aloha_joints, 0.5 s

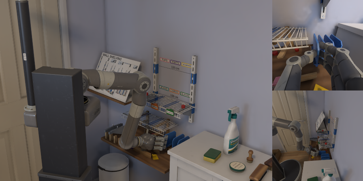R joints 43 95 10 98 38 -110 116, 547 -359 93, 70 -68 -23, -70 -71 0, 0, tips 0 -13 176, 30 10 178, 0 10 178, -30 11 178. Torso joints 930. Base. Camera -1366 -697 1131, 91 25 -34, 26 -97 0
[0.748, 1.663, 0.176, 1.709, 0.671, -1.922, 2.024, 0.00, 0.000, -0.013, 0.176, 0.030, 0.010, 0.178, 0.000, 0.010, 0.178, -0.030, 0.011, 0.178, 0.930, 0.000, 0.000, 0.000]

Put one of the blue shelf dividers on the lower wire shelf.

[0.718, 1.279, 0.189, 2.172, 0.766, -1.686, 1.832, 0.00, 0.000, 0.014, 0.161, 0.030, -0.004, 0.171, 0.000, -0.007, 0.171, -0.030, -0.004, 0.171, 0.930, 0.000, 0.000, 0.000]
